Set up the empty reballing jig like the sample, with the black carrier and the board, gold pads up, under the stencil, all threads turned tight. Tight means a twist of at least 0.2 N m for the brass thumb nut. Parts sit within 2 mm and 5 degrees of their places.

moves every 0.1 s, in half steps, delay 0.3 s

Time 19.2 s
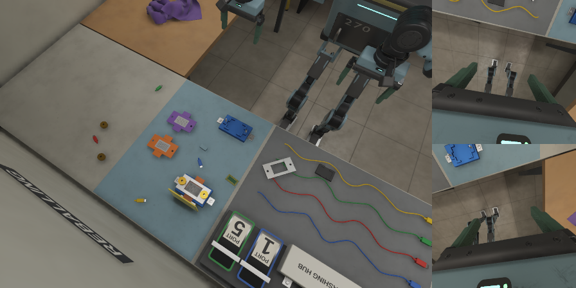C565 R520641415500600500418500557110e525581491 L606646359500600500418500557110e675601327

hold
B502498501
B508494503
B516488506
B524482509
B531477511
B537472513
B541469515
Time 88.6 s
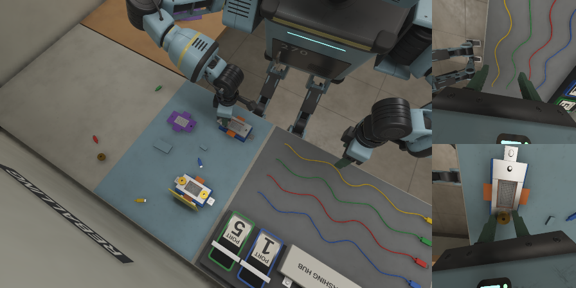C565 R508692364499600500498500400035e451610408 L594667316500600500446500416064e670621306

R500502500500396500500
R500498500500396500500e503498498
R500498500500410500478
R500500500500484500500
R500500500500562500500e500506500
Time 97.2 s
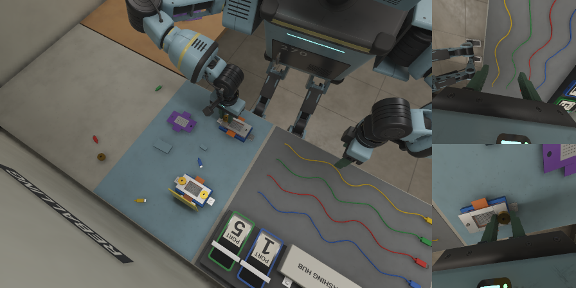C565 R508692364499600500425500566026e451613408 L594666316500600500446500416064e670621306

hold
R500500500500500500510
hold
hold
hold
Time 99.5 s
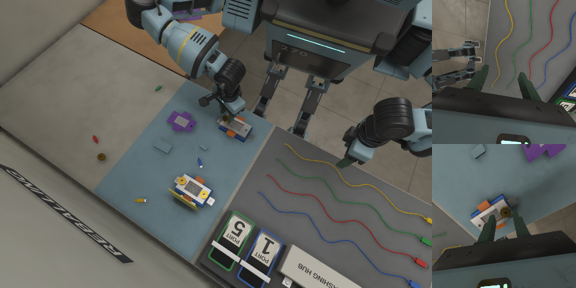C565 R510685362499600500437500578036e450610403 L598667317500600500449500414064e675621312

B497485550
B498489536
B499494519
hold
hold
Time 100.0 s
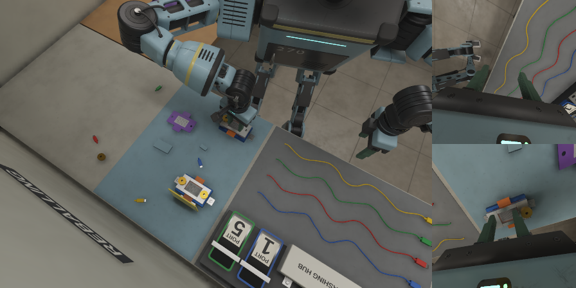C565 R517685352499600500423500563036e450610381 L612666326500600500467500405064e689621335

hold
hold
hold
R489500498
R473500495500496500504
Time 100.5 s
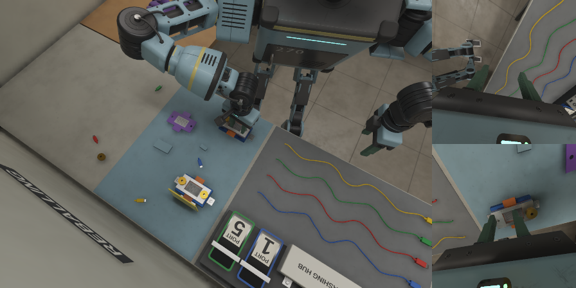C565 R518685351499600499421500562036e450610380 L614666326500600500469500405064e689621336

R452500492500488500500
R435500489500480500500
R423500485500474500500
R416500485500468500500e465514563
R414500486500464500500e470522559
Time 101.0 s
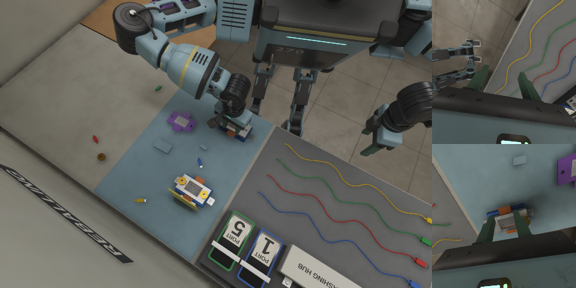C565 R508685349499600500416500555040e445610388 L614666326500600500469500405064e689621336

R416500483498464501500
R416502483498464501500
R416502485501464502500
R416500483501464502500
R416500483498464501500
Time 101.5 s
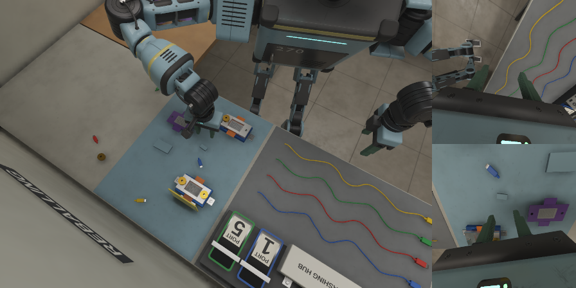C565 R485686345500600499403500525040e438614404 L614666326500600500469500405064e689621336

R414500486498464501500
R414500486498464501500e494514524
R416500483500464500500
R416500483501464502500
R416500483499464503500
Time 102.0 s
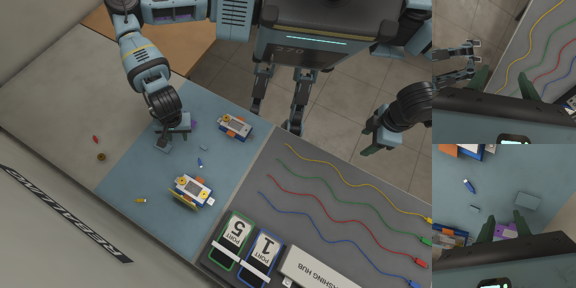C565 R461686341500600499400500492040e435616413 L614666326500600500469500405064e689621336

R416502485499464503500
R414500484499464503500
R414500484500464500500
R416500485500464500500
R416500485499464503500
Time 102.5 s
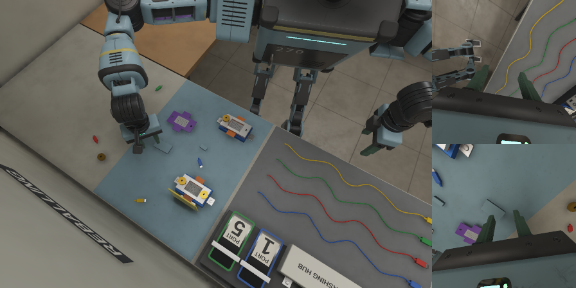C565 R437686337500600500409500459040e435617413 L614666326500600500469500405064e689621336

R414500484499464503500e504506471
R414502484501464502500e508508463
R416504485501466502500e514508455
R418506485499468503500e517512452
R429514485499476503500
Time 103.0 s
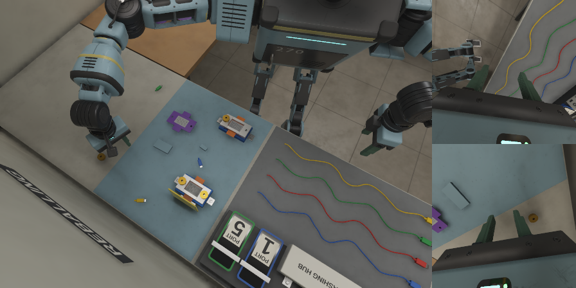C565 R414686334500600500428500431040e437618405 L614666326500600500469500405064e689621336

R443526489501484502500
R466530493
R486528497
R496518499498500501500
R500508500
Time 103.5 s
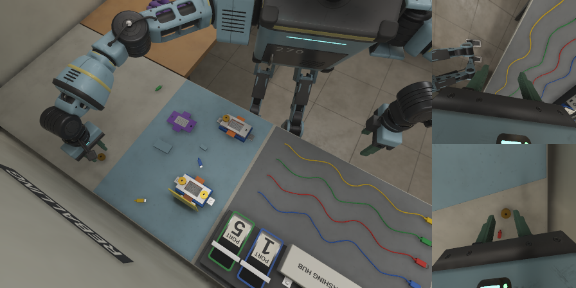C565 R397691331500600501443501418040e442623392 L614667326500600500469500405064e689621336

hold
hold
hold
R497506503
R496510506500502500500
R494518508500506500500
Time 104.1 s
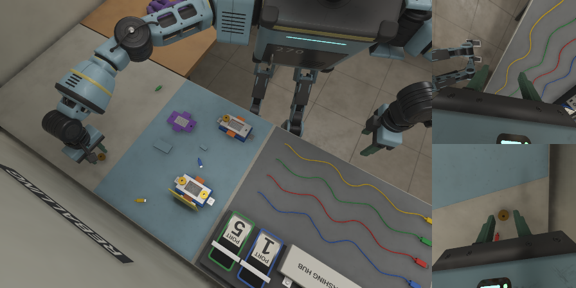C565 R397693331500600500443500418040e442624391 L614666326500600500469500405064e689621336

R494522508500506500500
R494522508
R497518503
R500514500
R502510499
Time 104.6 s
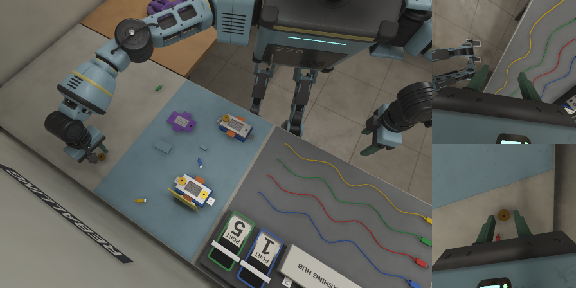C565 R395698333500600500440500420040e442627392 L614666326500600500469500405064e689621336

R500504500
hold
hold
R500500500500500500473
hold
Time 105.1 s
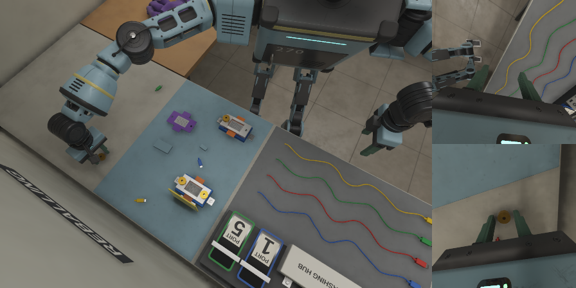C565 R395700333500600500440500420040e442628391 L614666326500600500469500405064e689621336

hold
hold
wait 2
R500486500
R500468500
R504444501500496500500
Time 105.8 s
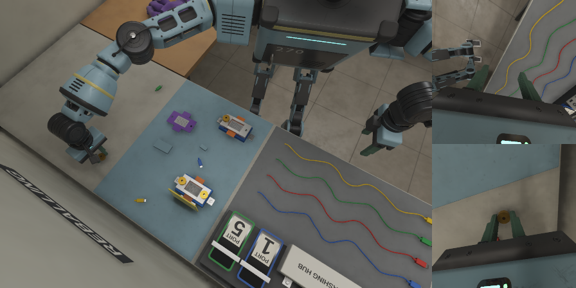C565 R395700333500600500440500420025e442628391 L614666326500600500469500405064e689621336

R514428503500492500500
R539430507500482500500e484450544 Le502500499
R561442510502474499500e483456553
R579462514502468499500
R593482516500464500500
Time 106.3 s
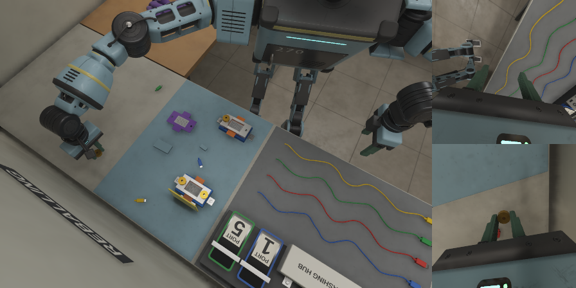C565 R397687333500600499444499417025e439618398 L614666326500600500469500405064e689621336

R602496517500462500500
R605500515501462497500
R605500515501464497500
R603500516501464497500
R604502518502462499500
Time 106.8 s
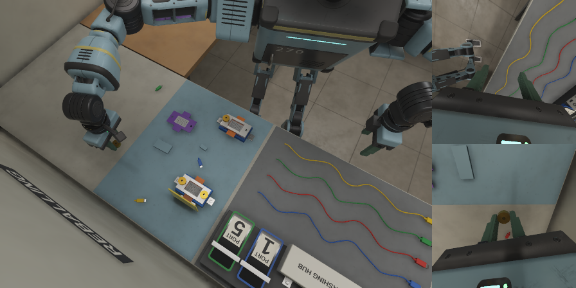C565 R421680337499600500473499404025e435615412 L613666326500600500469500405064e689621336

R604502518502462499500e499504503
R603500516499462498500e501504496
R603500516499464498500e502500489
R603500516499464498500
R603502516502462499500
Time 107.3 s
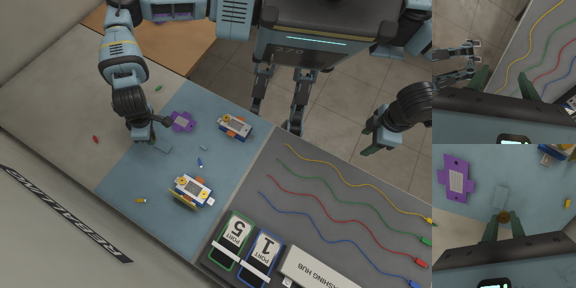C565 R450680341499600500509500400025e435615415 L614666326500600500469500405064e689621336

R602500517502462499500
R602500517502464499500
R602500517499464498500
R602500517499464498500e522488443
R601500515499464498500
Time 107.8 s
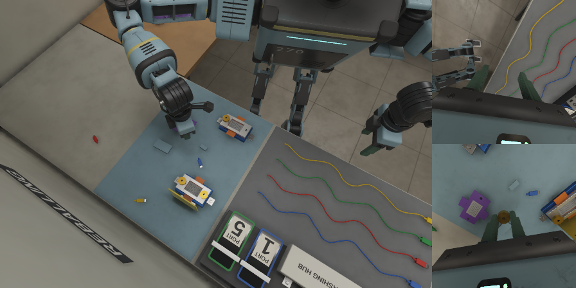C565 R478680345499600500543500410025e437611406 L614666326500600500469500405064e689621336

R601500515502464499500
R602500517502464499500
R599504516500464500500e547488424
R586512514499472498500
R568522512499484498500
